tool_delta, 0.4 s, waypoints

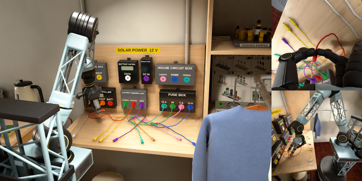R -281 711 1537, 13 99 3, -44 3 90, 0, tips 0 -15 157, 30 120 161, 0 8 160, -30 120 161. Base. Camera 836, -2 35 94, 100 5 0

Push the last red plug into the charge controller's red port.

R474517509495498442501t500503499i500500500m500495497r500500500
